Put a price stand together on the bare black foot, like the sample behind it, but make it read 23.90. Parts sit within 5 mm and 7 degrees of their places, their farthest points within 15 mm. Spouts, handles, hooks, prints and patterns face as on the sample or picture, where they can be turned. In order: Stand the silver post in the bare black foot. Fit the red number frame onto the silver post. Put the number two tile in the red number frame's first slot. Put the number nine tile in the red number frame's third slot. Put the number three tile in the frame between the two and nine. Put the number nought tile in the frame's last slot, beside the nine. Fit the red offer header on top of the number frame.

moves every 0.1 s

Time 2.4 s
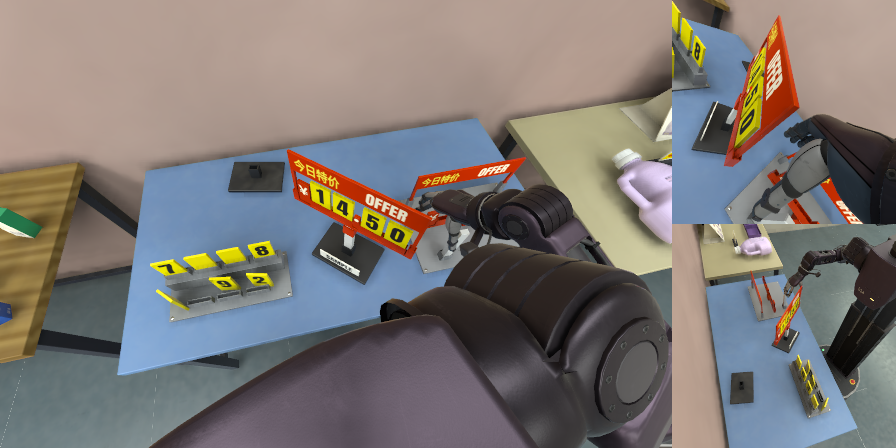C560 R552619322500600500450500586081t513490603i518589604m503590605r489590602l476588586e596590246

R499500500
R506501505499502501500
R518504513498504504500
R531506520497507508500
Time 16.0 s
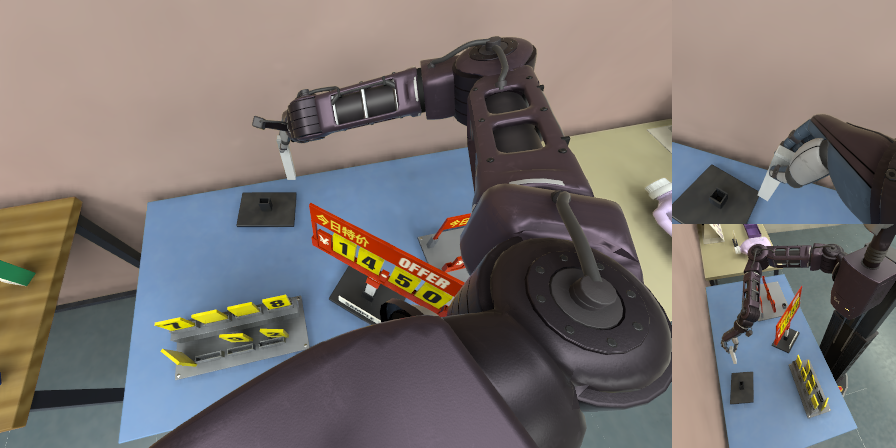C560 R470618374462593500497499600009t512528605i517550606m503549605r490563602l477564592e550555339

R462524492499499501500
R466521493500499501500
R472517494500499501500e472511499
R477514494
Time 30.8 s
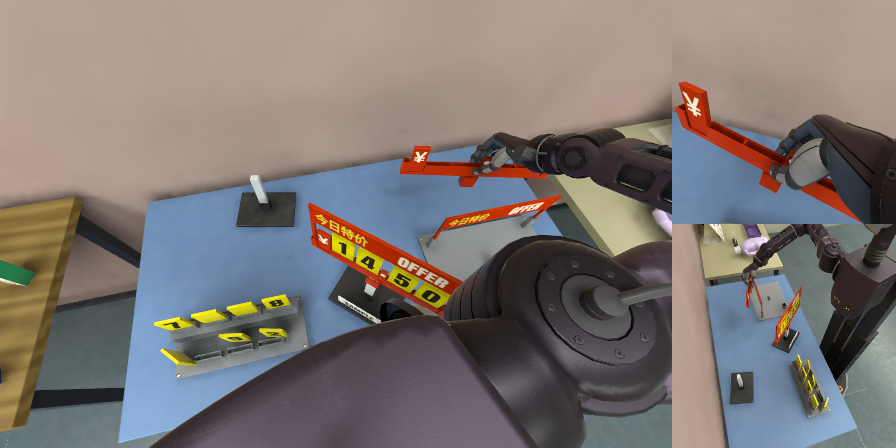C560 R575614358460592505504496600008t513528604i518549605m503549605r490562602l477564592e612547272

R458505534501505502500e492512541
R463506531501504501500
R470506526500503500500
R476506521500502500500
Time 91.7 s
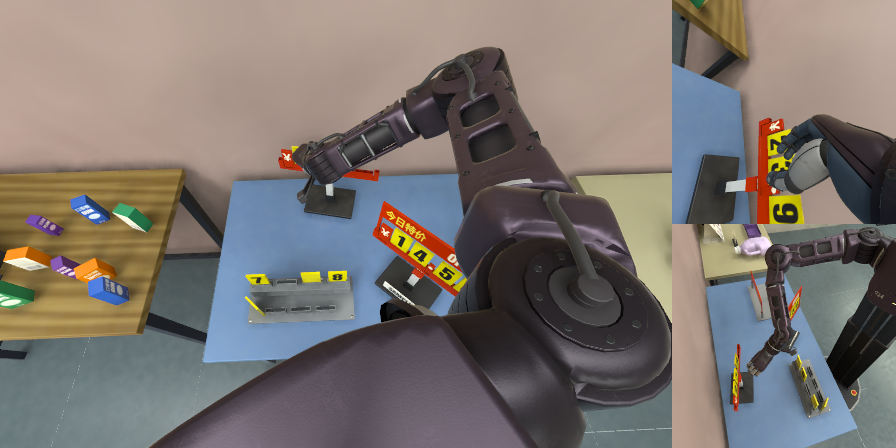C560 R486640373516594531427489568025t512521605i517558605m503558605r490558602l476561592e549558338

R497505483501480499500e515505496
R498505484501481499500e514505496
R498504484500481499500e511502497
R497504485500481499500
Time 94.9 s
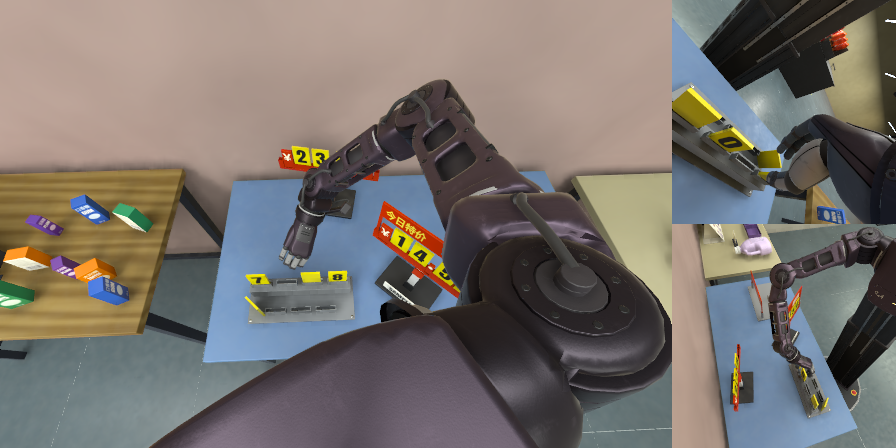C560 R479659322464593503491500400025t512521605i517558605m503558605r490558602l476560592e537568337

R506515481501486499500
R508514486500492499500
R508511490500497499500
R505506496
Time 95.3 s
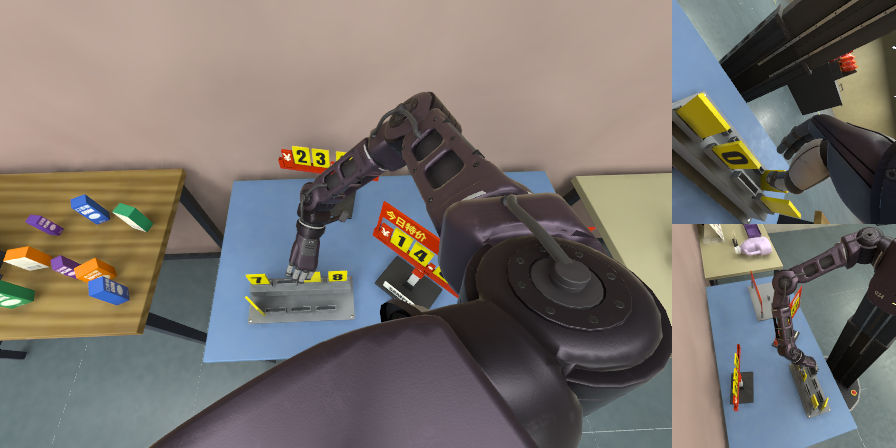C560 R482665317464593498505500400025t512521605i517558605m503558605r490558602l476560592e535572336

hold
hold
hold
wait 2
R505509499
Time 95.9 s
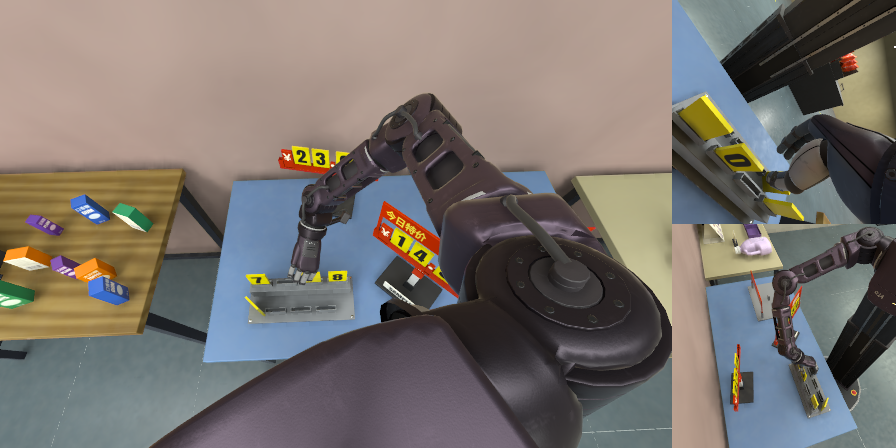C560 R483666316465594499505500400025t512521605i517558605m503558605r490558602l476560592e535572336

R510519500500500501500
R510524500
R506523500
R501519499
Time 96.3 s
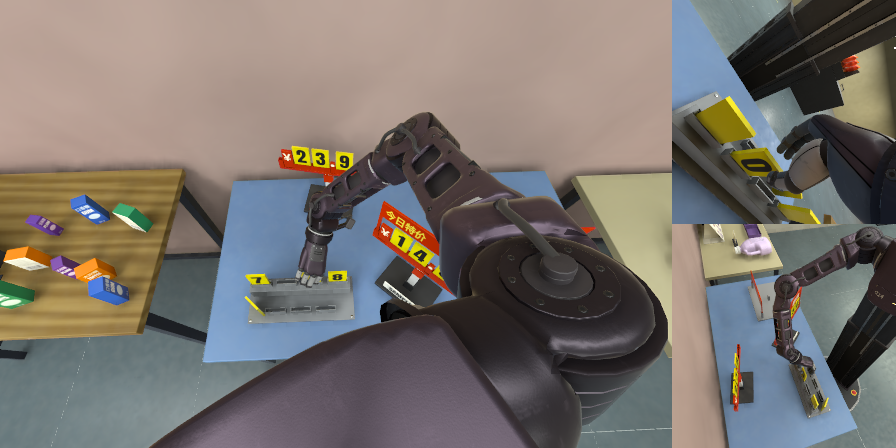C560 R486674317464593498505500400025t512521605i517558605m503558605r490558602l476560592e535579333

R500515498
R499508498
hold
hold
hold
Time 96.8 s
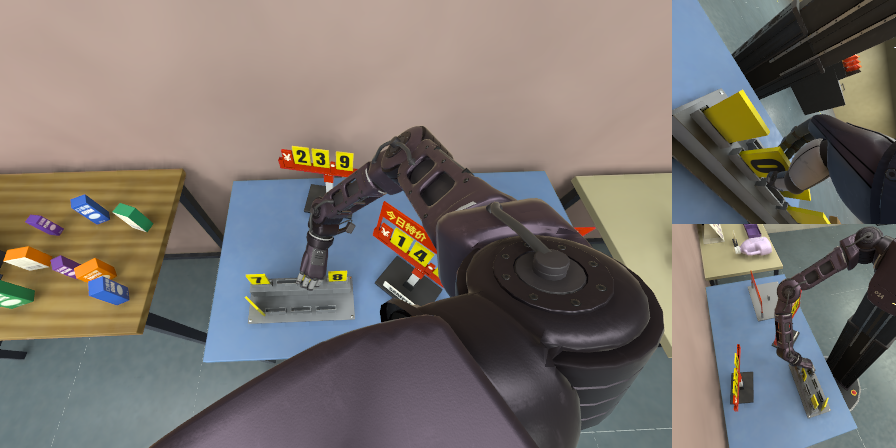C560 R486678317464593498505500400025t512521605i517558605m503558605r490558602l476560592e534583331

hold
hold
R499500500
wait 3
Rt501512499i501492500m500491501
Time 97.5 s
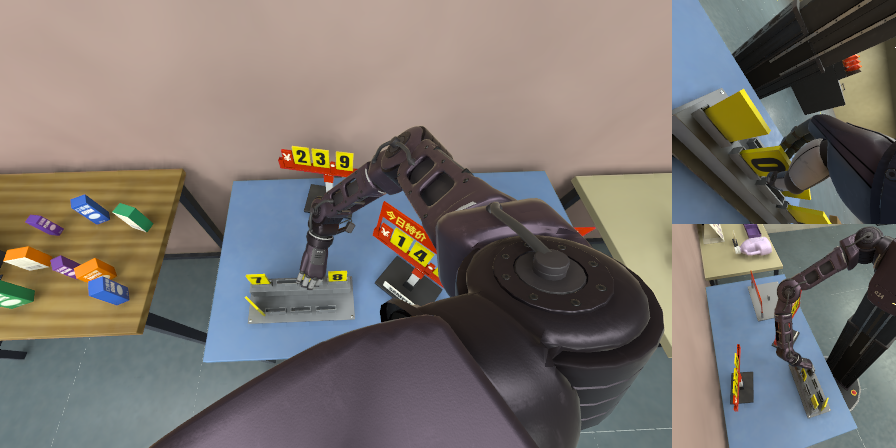C560 R486678317464593499505500400025t512521605i517558605m503558605r490558602l476560592e534583331

hold
Rt501510500i500492500m500490500
Ri499493500m500494499
hold
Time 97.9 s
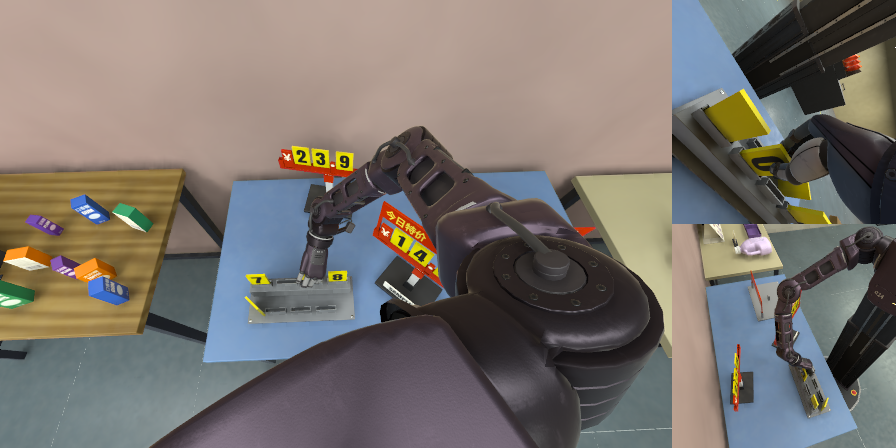C560 R486678317464593499505500400004t513531605i518548605m503548606r490558602l476561592e534583331

Rt500503500i500497500m500496499
Rt500505498i500497499m500494498
Rt500507498i501496499m500493498
Rt500509496i500495498m501493497
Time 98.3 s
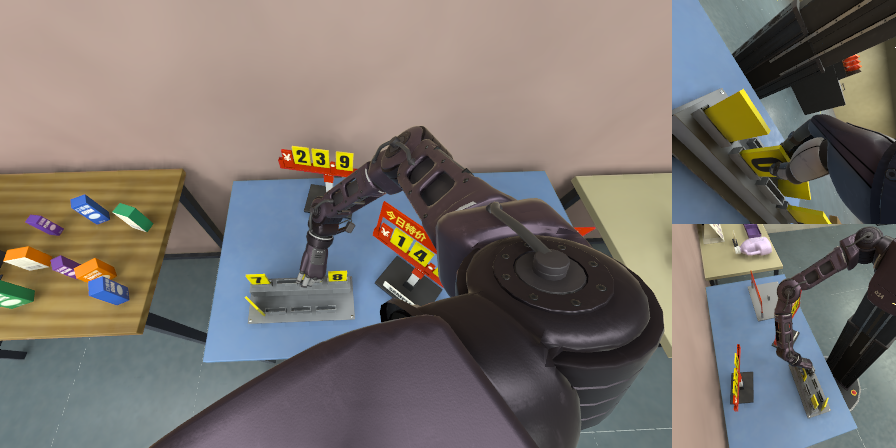C560 R486678317464593499505500400003t513531605i518546606m503546606r490558602l476560592e534583331

Rt500511495i500495498
Rt499512495m501495496
hold
hold
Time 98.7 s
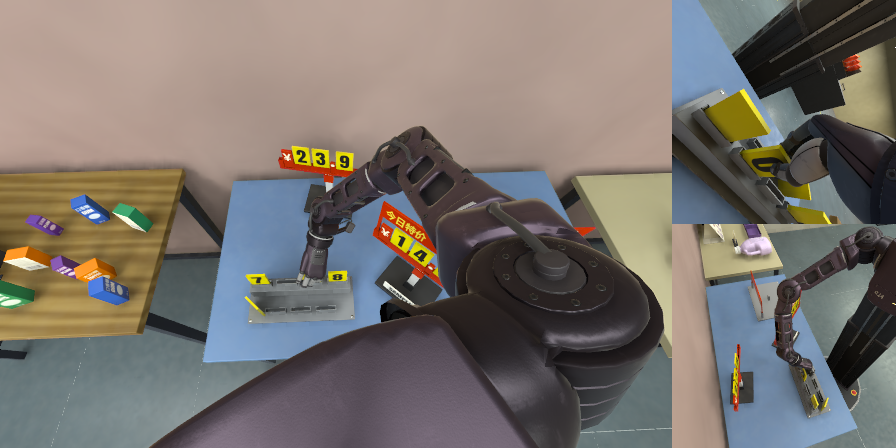C560 R486678317464593498505500400002t513531604i518546605m504545605r490558602l476560592e534583331

R499482500500502500500
R498465501500505500500
R494461505500511500500
R490468510500516500500
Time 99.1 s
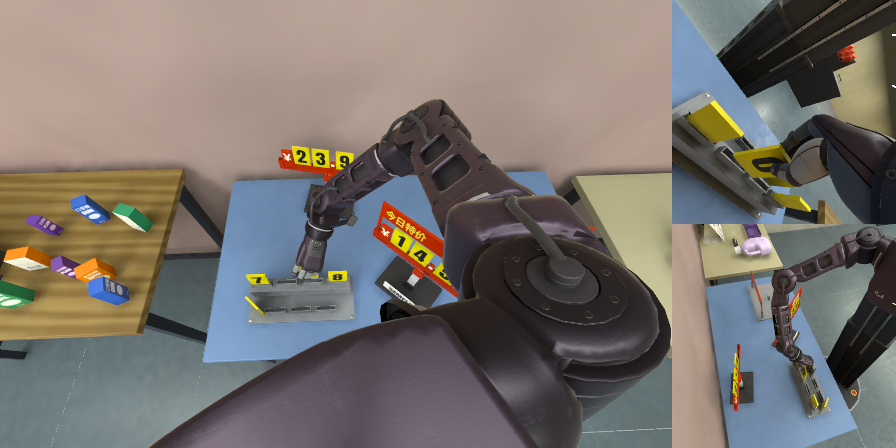C560 R484666319464593503494500400002t513531604i518546605m504545605r490558602l476560592e538574335

R486476514499519500500
R485482516499520500500
R484487516500520500500
R485489516500519501500
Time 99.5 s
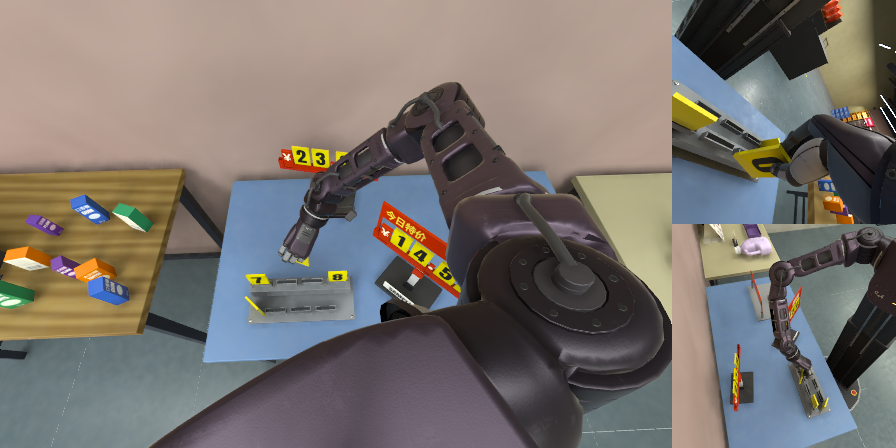C560 R478659326466593512467500406002t513531604i518546605m504545605r490558602l476560592e541569337

R486491515500519501500
R486492516500520500500
R486493516500520500500
R487493515500519500500
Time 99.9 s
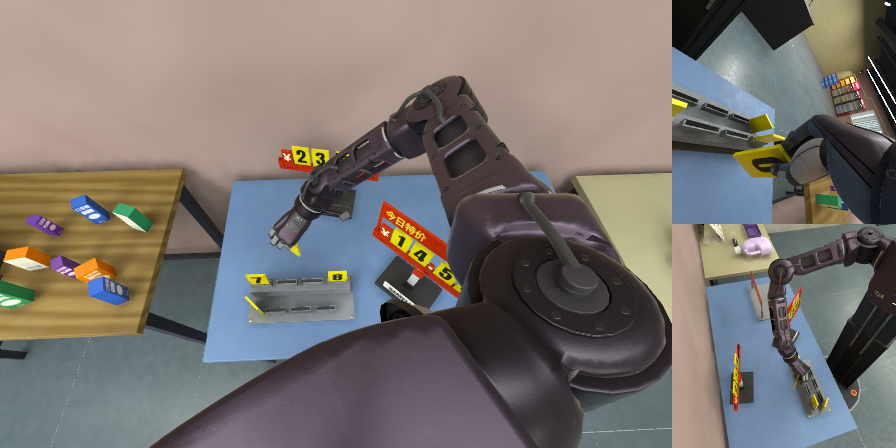C560 R473656333470593520442499418002t513531604i518546605m504545605r490558602l476560592e542567337

R489493515500519500500
R490493515501519500500
R492493515501520501500
R494493515500520500500
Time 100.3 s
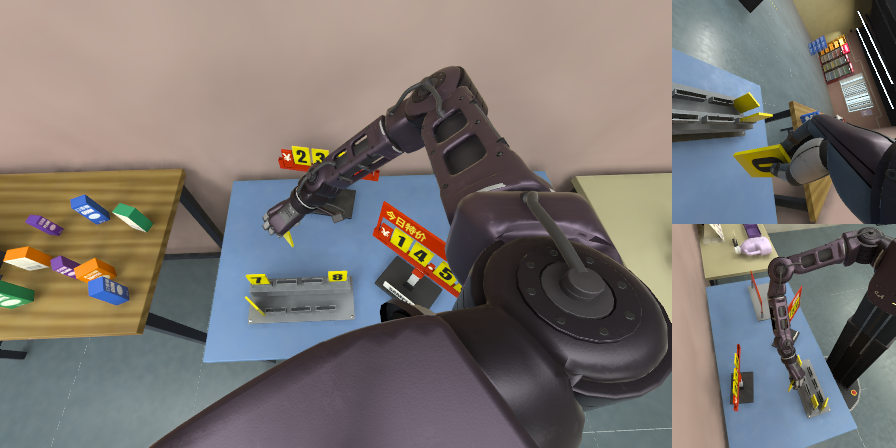C560 R470654340477593528422499437002t513531604i518546605m504545605r490558602l476560592e541564338

R497493516500519500500
R498493516500519500500
R499493516500519500500
R501494515500519500500
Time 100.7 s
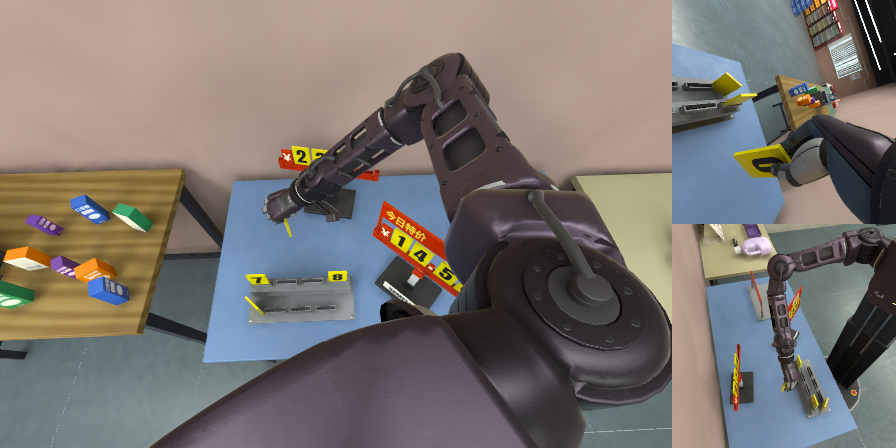C560 R469651347485593533408499461002t513531604i518546605m504545605r490558602l476560592e540560339

R502494515501520500500
R504494515501520500500
R505494515500519500500
R506494514500519500500
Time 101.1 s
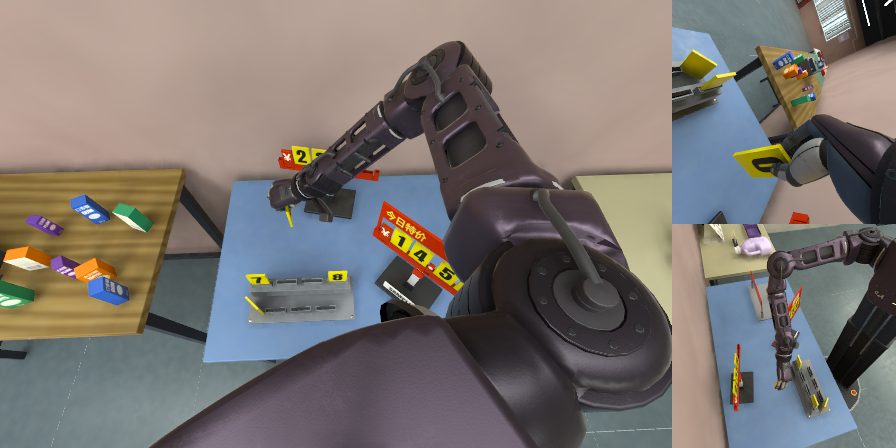C560 R472649354495593536401499488002t513531604i518546605m504545605r490558602l476560592e539557340

R507494513500519500500e505498500
R508495513501520500500e509502499
R510496511500519500500e509503499
R511496512500519500500e508502499
